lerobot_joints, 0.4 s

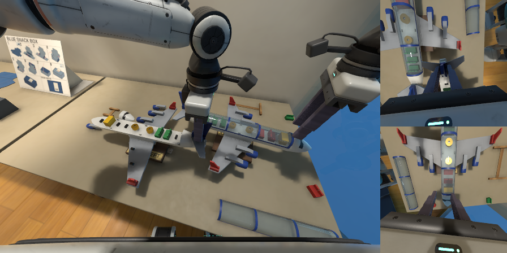R joints 118 67 -98 115 -73 101 -12, 383 -312 201, 0 0 -100, 87 -50 0, 45. L joints 118 7 -105 95 117 -77 156, 393 -30 162, 1 -1 -100, -97 26 -1, 25. Torso joints 269. Base. Head 0 49. Camera 148 0 475, 66 0 -75, 0 -100 0
{"right_j1.pos": 117.8, "right_j2.pos": 67.0, "right_j3.pos": -98.4, "right_j4.pos": 114.6, "right_j5.pos": -72.8, "right_j6.pos": 101.3, "right_j7.pos": -11.8, "right_grip.pos": 36, "left_j1.pos": 118.2, "left_j2.pos": 7.2, "left_j3.pos": -105.3, "left_j4.pos": 94.5, "left_j5.pos": 117.4, "left_j6.pos": -77.2, "left_j7.pos": 155.7, "left_grip.pos": 20, "t1.pos": 268.6, "forward.pos": 0.0, "left.pos": 0.0, "turn_left.pos": 0.0, "pan.pos": -0.1, "tilt.pos": 48.8}

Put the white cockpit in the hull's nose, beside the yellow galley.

{"right_j1.pos": 117.8, "right_j2.pos": 67.1, "right_j3.pos": -98.4, "right_j4.pos": 114.7, "right_j5.pos": -72.8, "right_j6.pos": 101.3, "right_j7.pos": -11.7, "right_grip.pos": 36, "left_j1.pos": 119.4, "left_j2.pos": 7.7, "left_j3.pos": -103.9, "left_j4.pos": 93.7, "left_j5.pos": 118.7, "left_j6.pos": -79.3, "left_j7.pos": 154.7, "left_grip.pos": 20, "t1.pos": 268.6, "forward.pos": 0.2, "left.pos": -0.1, "turn_left.pos": 0.0, "pan.pos": -0.1, "tilt.pos": 48.7}
